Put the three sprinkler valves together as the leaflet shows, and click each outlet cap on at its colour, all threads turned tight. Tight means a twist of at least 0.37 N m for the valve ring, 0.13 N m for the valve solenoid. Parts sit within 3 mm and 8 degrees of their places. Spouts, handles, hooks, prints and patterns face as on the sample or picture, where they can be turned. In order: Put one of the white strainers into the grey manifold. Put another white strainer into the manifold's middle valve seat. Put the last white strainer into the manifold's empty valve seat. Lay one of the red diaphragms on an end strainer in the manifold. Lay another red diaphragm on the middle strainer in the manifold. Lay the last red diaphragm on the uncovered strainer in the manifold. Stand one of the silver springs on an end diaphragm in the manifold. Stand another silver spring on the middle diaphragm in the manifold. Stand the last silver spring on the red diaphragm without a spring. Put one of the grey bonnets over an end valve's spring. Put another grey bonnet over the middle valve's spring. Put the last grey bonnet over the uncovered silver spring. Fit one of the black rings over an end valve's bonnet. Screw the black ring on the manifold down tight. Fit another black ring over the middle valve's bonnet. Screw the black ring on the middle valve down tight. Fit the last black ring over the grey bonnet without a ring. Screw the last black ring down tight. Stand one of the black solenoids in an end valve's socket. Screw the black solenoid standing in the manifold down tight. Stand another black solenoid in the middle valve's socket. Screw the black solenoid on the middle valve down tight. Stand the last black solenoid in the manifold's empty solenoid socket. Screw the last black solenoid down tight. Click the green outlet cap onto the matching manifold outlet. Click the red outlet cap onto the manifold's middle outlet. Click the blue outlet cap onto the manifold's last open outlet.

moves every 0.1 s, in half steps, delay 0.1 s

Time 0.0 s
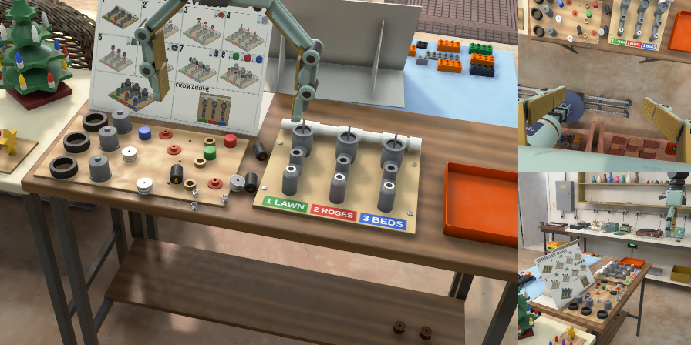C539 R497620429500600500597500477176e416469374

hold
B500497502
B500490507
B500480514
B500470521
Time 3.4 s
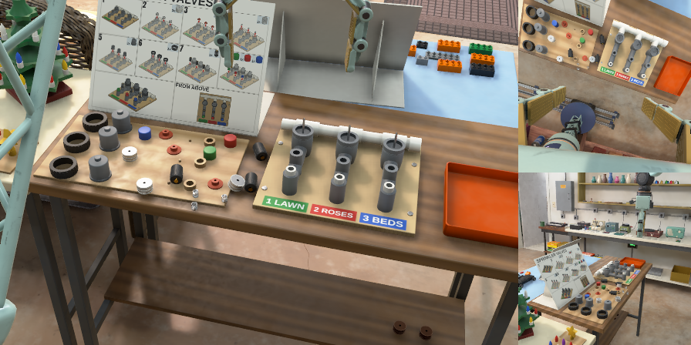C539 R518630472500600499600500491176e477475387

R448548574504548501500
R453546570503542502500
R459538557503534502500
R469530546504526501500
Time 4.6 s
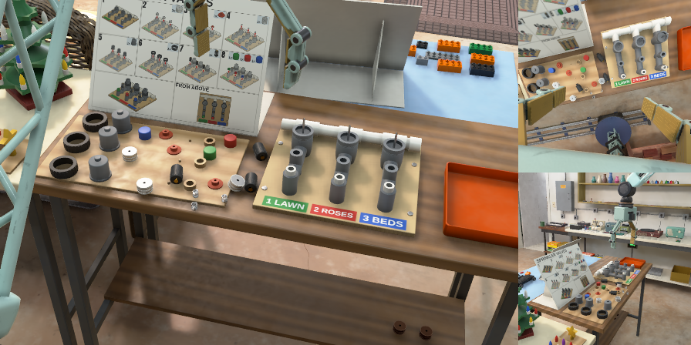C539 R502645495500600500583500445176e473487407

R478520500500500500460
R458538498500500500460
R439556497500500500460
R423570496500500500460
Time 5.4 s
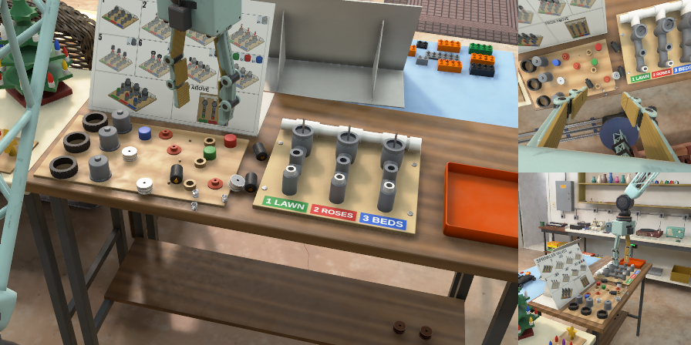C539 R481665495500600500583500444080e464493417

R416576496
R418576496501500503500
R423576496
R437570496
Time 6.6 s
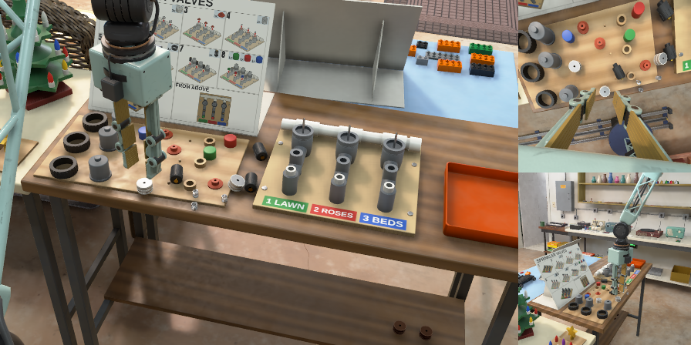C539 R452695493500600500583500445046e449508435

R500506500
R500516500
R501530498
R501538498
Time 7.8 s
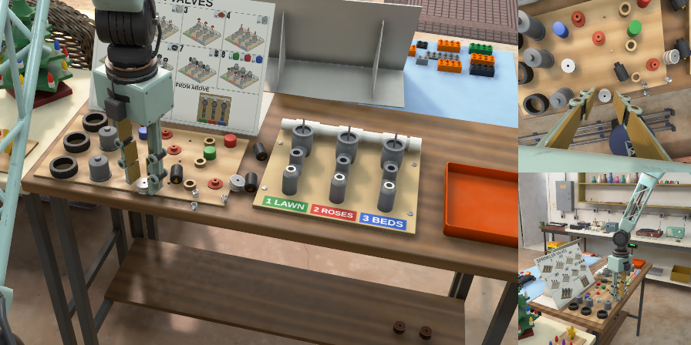C539 R452705493500600500583501445046e449515440

R500500500500500500483
hold
R500500500
hold
hold
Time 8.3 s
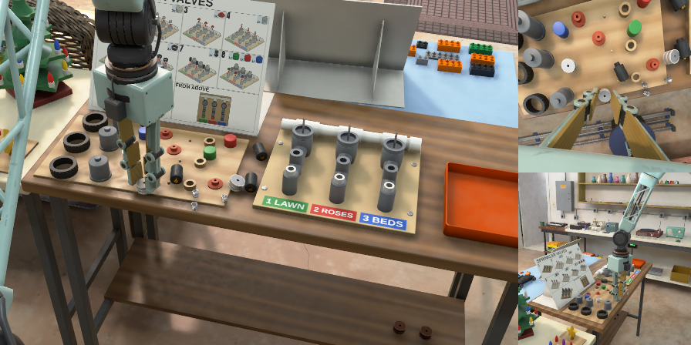C539 R452706493500600500583501445031e449515440

hold
hold
R500500500500500500497
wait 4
R500488500
R502474501
R511456502
R525448510498500499500
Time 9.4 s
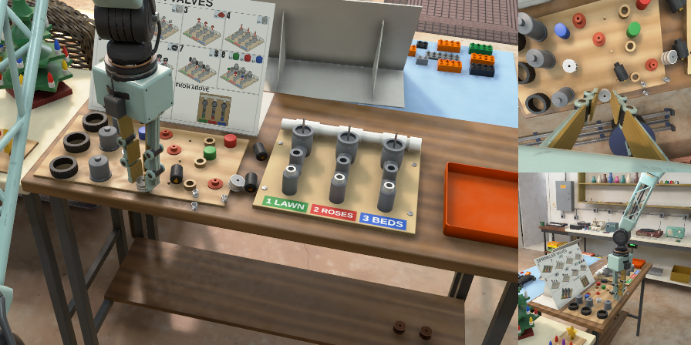C539 R452703493500600500583501445031e449514439

R551452520
R572462529
R589474536
R596474536
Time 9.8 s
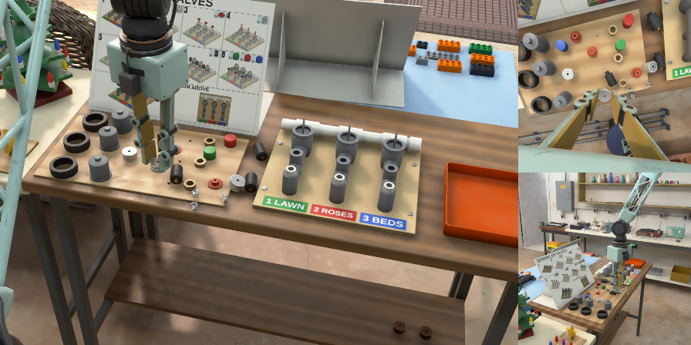C539 R462693497500600500584500445031e455509434

R600476538
R601476539
R601476539
R600476538
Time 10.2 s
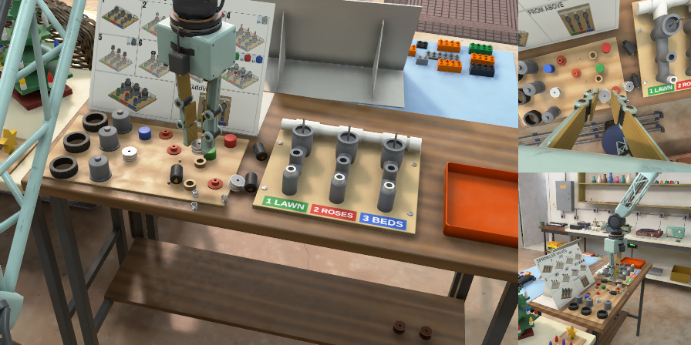C539 R482688505499600499583500445031e468511434

R599476540
R599476540
R600476538
R600476538
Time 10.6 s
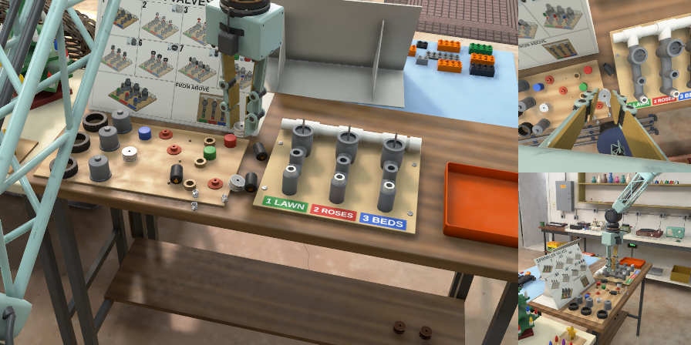C539 R503682513499600499584500445031e479515434

R597478539
R592484538
R578494531
R563502525
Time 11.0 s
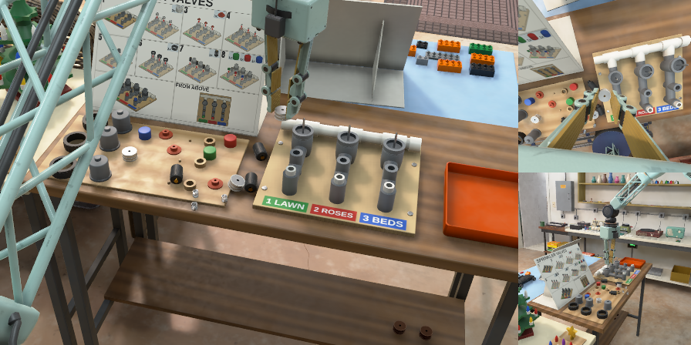C539 R523678521499600499584500445031e490521435

R538512516
R519516508
R504512501
hold
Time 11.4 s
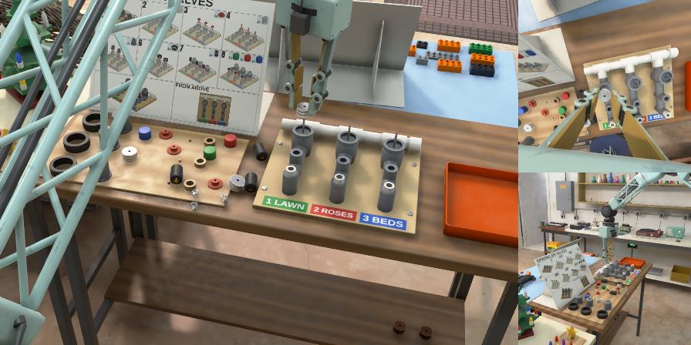C539 R533679525499600499584500445031e495527437

hold
hold
R500506500501500498500
R500514500
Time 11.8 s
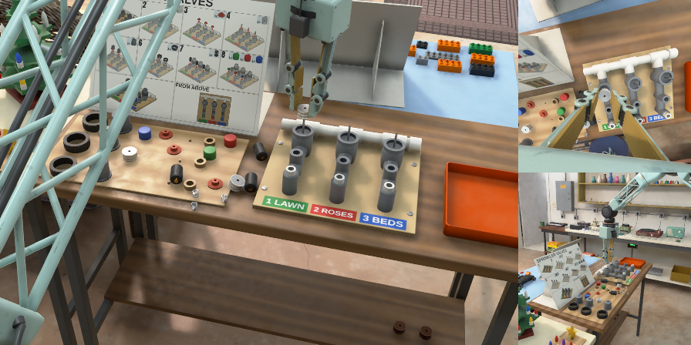C539 R533680525500600500584500445031e495526437

R500518500
R499522502
R499526502
R500530500
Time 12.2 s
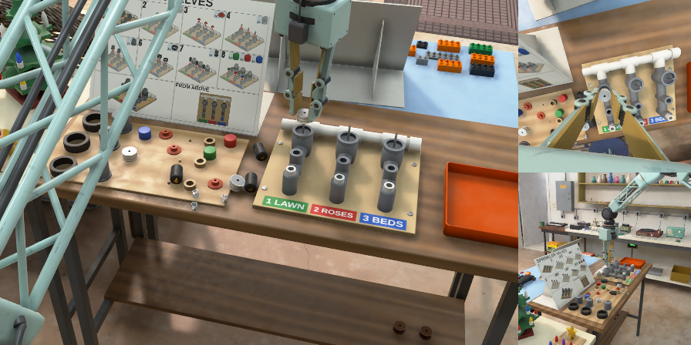C539 R533684525500600500584500445031e495528438

R500530500
R500526500
R500522500
R500516500
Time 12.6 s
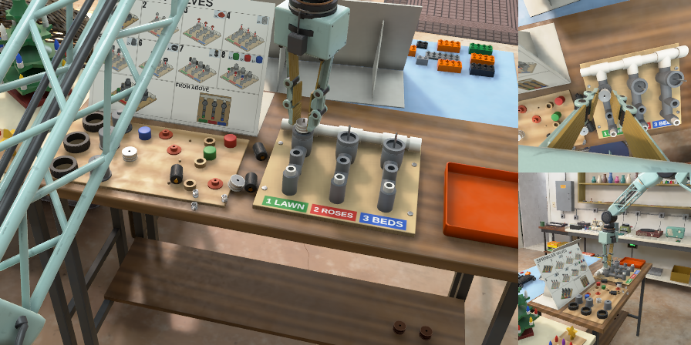C539 R533690525500600500584500445031e496531440

R500508500
hold
hold
R500500500500500500515
hold
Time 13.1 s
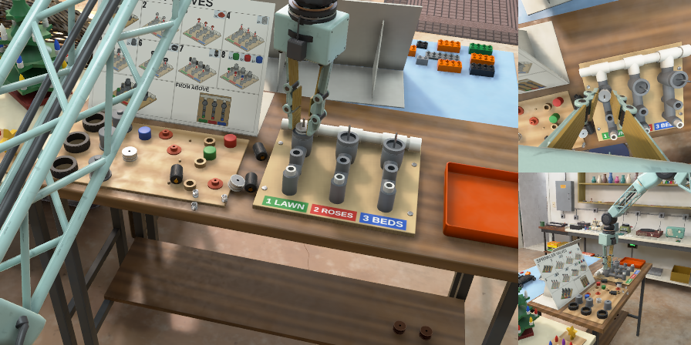C539 R533692525501600500584500445031e496533441

hold
hold
hold
hold
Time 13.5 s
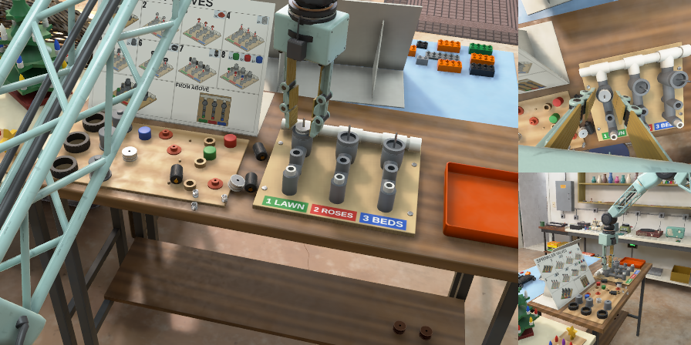C539 R533692525501600500584500445046e496533441

R500496500
R500486500
R500470500
R500452500
R486450500499498502500
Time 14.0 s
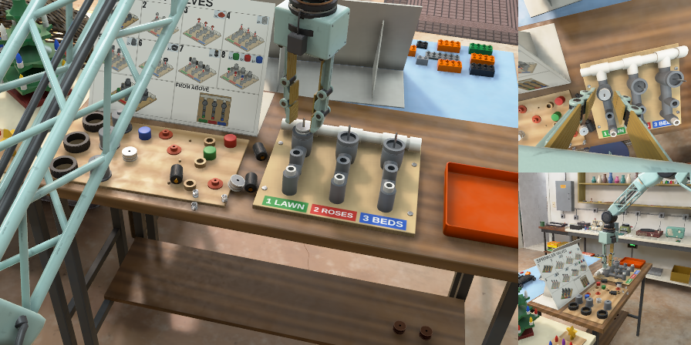C539 R533687525501600500584500445046e496531440

R461460498499496502500
R430478496500492500500
R408494493500488500500
R396504493500486500500
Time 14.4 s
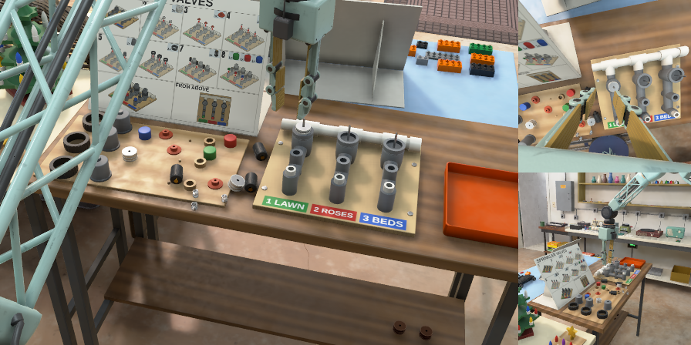C539 R523680524500600501586500449046e491524437

R394512493497486501500
R391514494497484501500
R392514495499484502500
R392514492499484502500
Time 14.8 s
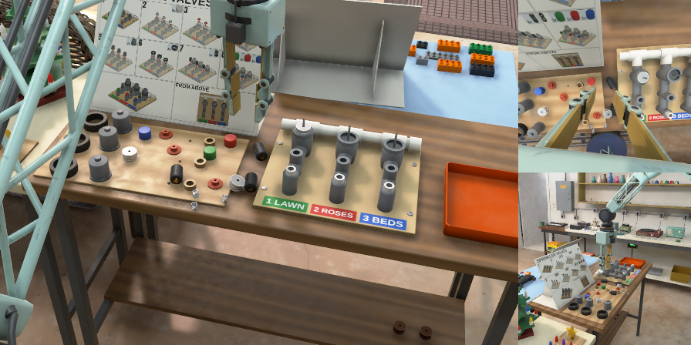C539 R500683523501600500591499458046e478519438

R392514492499484502500
R392516495499484502500
R394514493499484504500
R394514493499484504500
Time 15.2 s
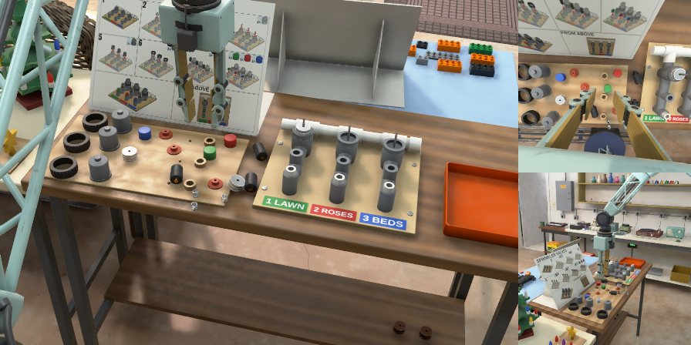C539 R478686521502600500595498469046e464517440

R392516492501484503500
R394516493499486502500
R396518493499486502500
R410522495501488503500
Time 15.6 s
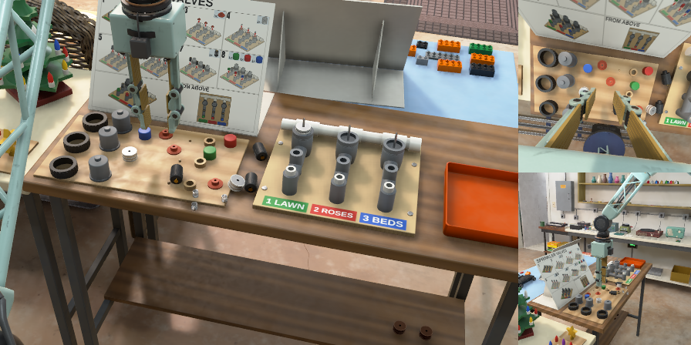C539 R455689520501600500598499480046e451516441

R427526494501492503500
R452526496499496504500
R474524499
R491516499
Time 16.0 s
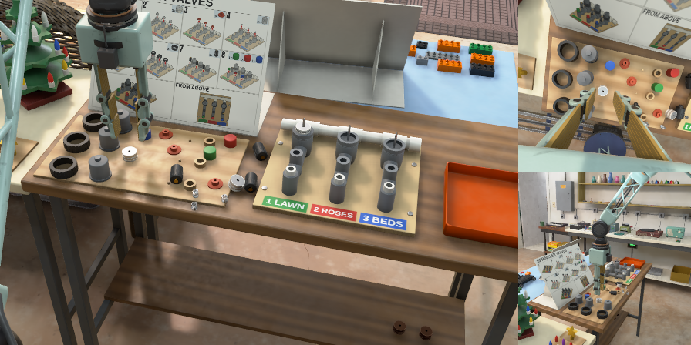C539 R441694519501600500599499485046e441519443

hold
R500502500
R500500500500500500500
R500500500
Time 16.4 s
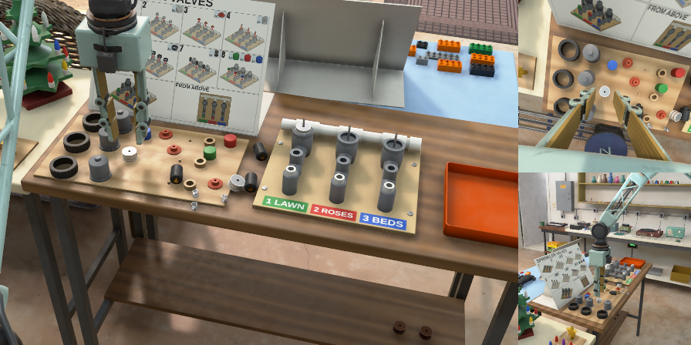C539 R441696519500600500599500485046e441520444

hold
R500506500
R500520500
R500532500
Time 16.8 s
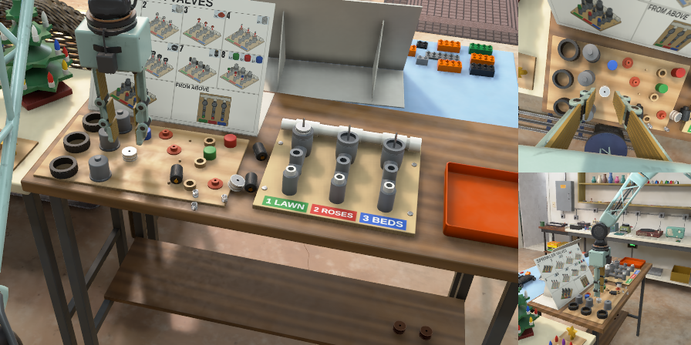C539 R441697519500600500599500485046e441520444

R502540501
R500538500
R500528500
R500514500
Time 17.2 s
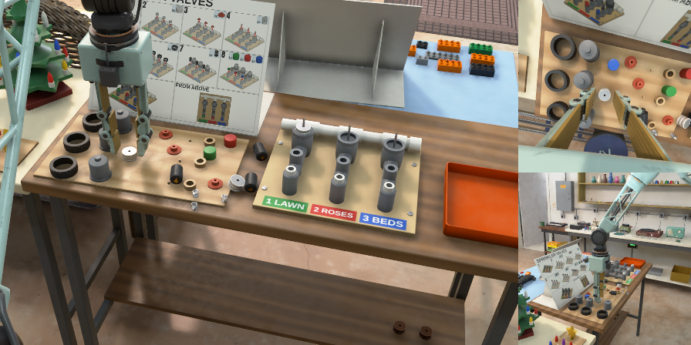C539 R441704519500600500599500485046e441525448

R500506500
hold
hold
hold
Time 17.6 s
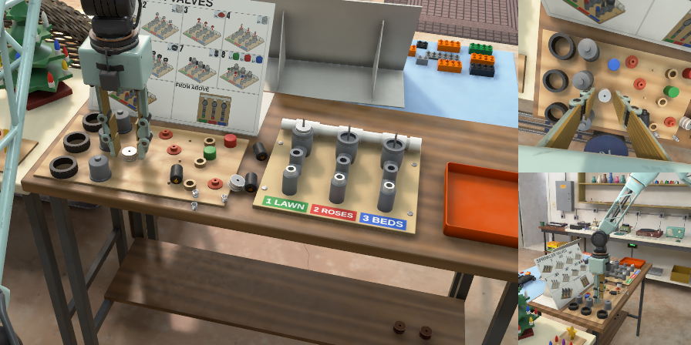C539 R441706519500600500599500485046e441526448

R500500500500500500482
hold
hold
hold
hold
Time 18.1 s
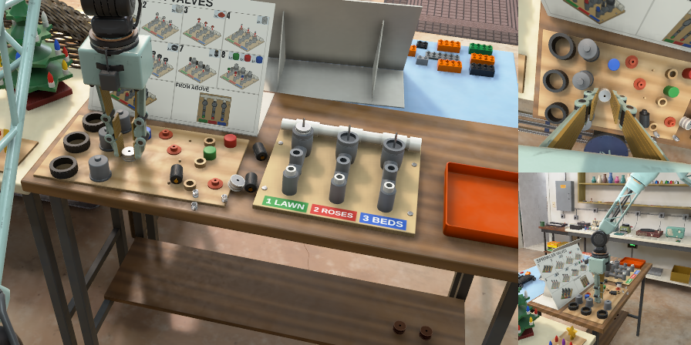C539 R441706519500600500599500485031e441526448

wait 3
R500488500
R500474500
R500450500
R504436501
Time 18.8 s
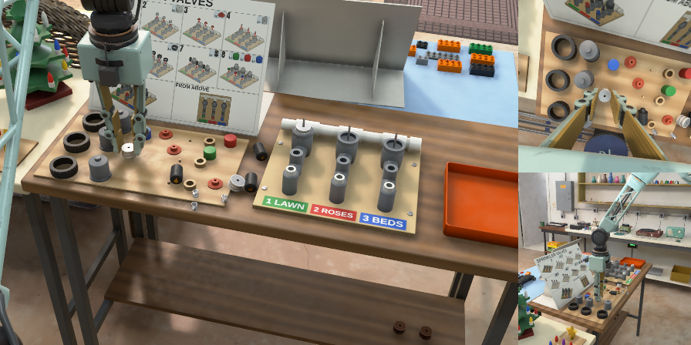C539 R441702519500600500599500485030e441525447

R526434501
R550446500
R580462499
R597470500
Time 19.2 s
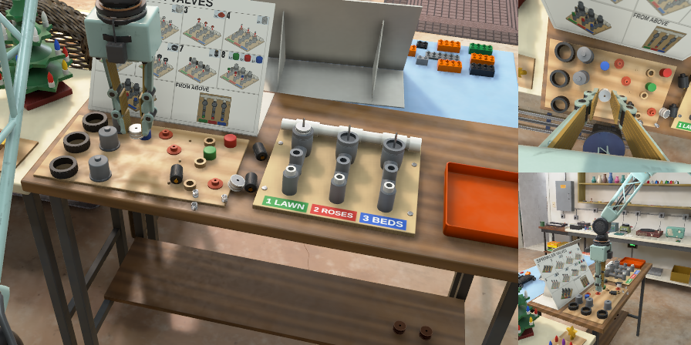C539 R448690519500600501599500485030e444517441

R608478501
R608482501
R608484501
R608484501
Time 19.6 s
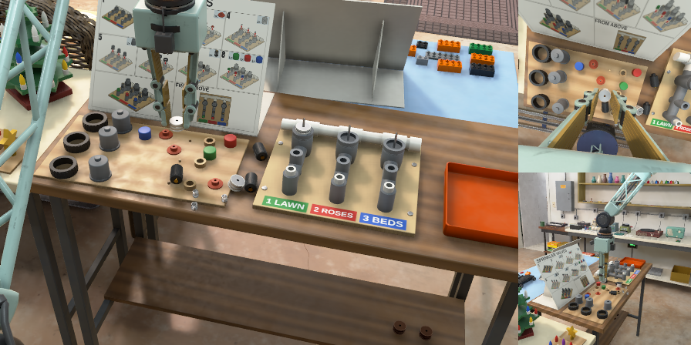C539 R470685519499600500599501485030e457515439

R608484501
R609484499
R609484499
R608484501
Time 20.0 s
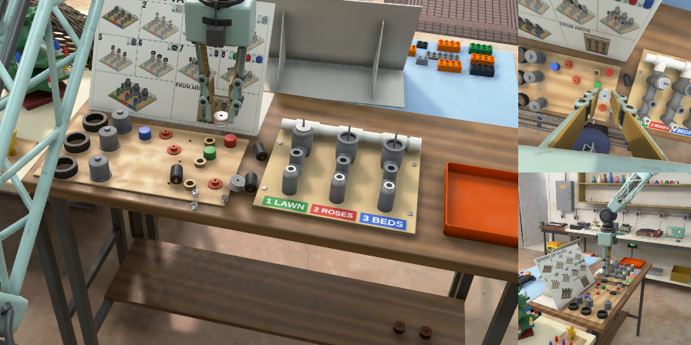C539 R493681519499600500599501485030e471515437

R608484501
R608484501
R608486501
R608488501
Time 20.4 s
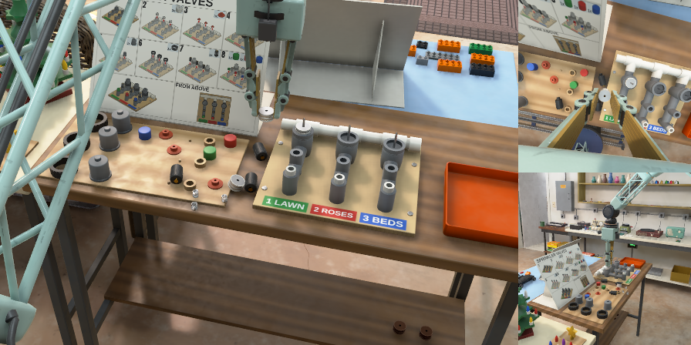C539 R516678519499600500599501485030e484517434

R609492499
R609494499
R605496501
R601500501
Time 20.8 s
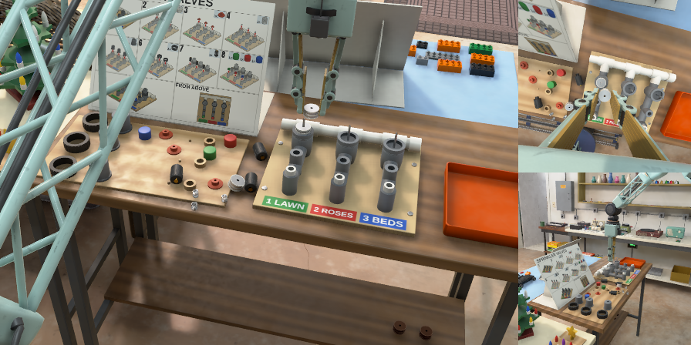C539 R538676519499600500599501485030e497522433

R585510499
R565516500
R538520501
R518518502
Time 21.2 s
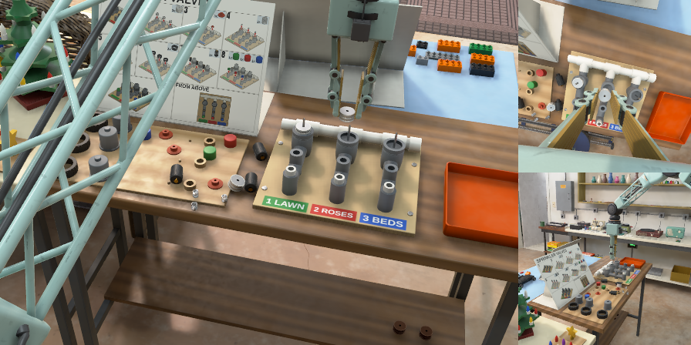C539 R555678519499600500599501485030e507528433

R503510499
hold
R498502499
R500500500
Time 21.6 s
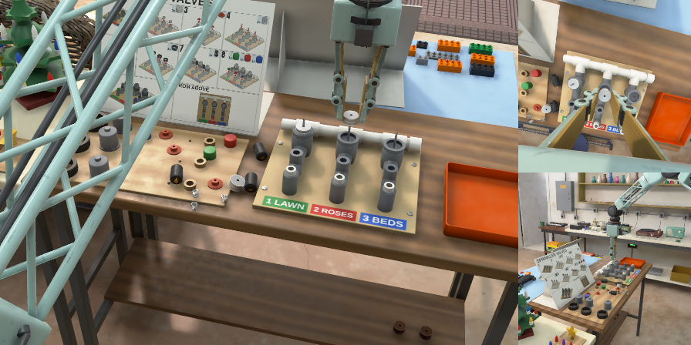C539 R556680519500600500599500485030e508530433

R502502501
R502506501
R500512500
R500518500
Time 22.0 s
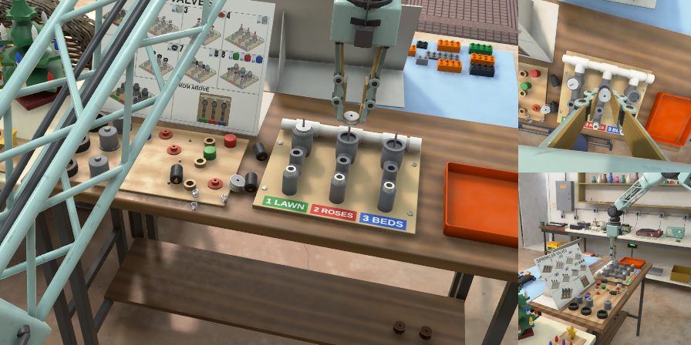C539 R556681519500600500599500485030e508530433

R500522500
R500528500
R500530500
R500528500
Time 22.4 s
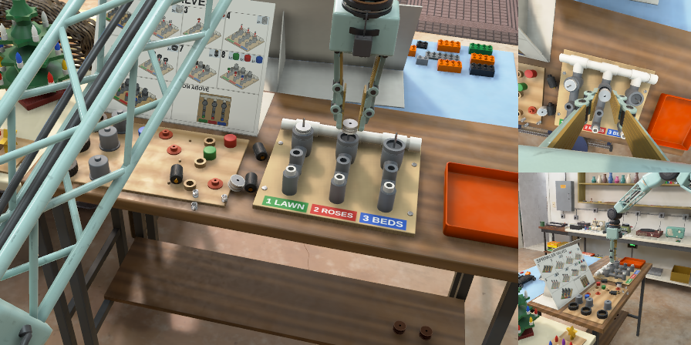C539 R556686519500600500599500485030e509533435

R500526500
R500522500
R500518500
hold
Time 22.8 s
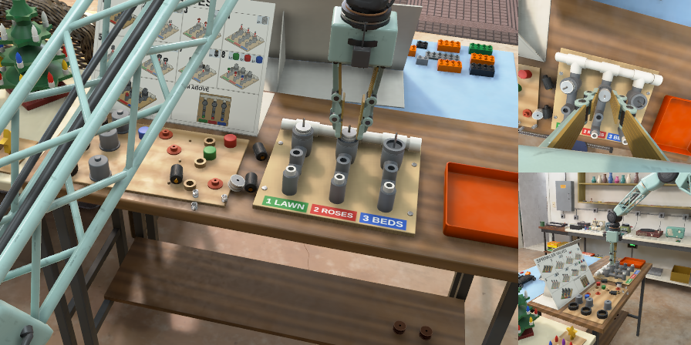C539 R556691519500600500599500485030e510536436

hold
hold
R500500500500500500515
hold
hold
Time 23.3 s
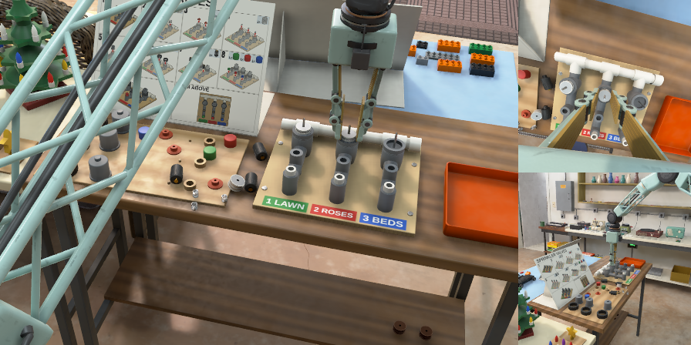C539 R556692519500600500599500485031e510537436

hold
R500494500
R500484500
R498466499502502501500
